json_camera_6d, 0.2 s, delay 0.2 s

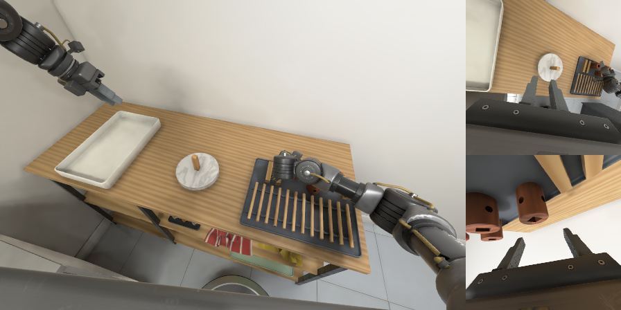R 279 21 783, 53 -9 84, -75 -52 41, 78. L -376 -172 578, 38 39 84, 91 0 -42, 24. Base. Camera 727, 0 -64 -77
{"right": {"position": [0.279, 0.021, 0.783], "rotation": [-0.404, 0.848, 0.343, -0.748, -0.522, 0.411], "gripper": 0.078}, "left": {"position": [-0.376, -0.172, 0.578], "rotation": [0.163, -0.923, 0.350, 0.910, 0.003, -0.416], "gripper": 0.024}, "base": [0.000, 0.000, 0.000]}

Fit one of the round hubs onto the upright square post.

{"right": {"position": [0.288, 0.026, 0.785], "rotation": [-0.415, 0.829, 0.374, -0.692, -0.555, 0.462], "gripper": 0.078}, "left": {"position": [-0.376, -0.172, 0.578], "rotation": [0.163, -0.922, 0.350, 0.910, 0.003, -0.416], "gripper": 0.024}, "base": [0.000, 0.000, 0.000]}
